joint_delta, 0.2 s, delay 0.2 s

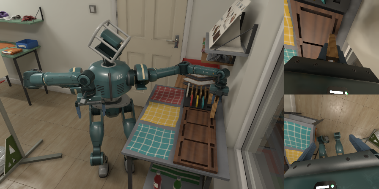R joints 121 32 -94 101 -61 98 -110, 403 -105 1023, 0 0 -100, 0 -100 0, 110. L joints 70 102 -59 74 -88 102 -53, 268 680 924, 2 -2 -100, 45 89 -1, 26. Torso joints 265. Base. Camera 1220 -7 1629, -84 16 -52, 18 98 2

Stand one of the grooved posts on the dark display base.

L493405545481454521562475 B500500500
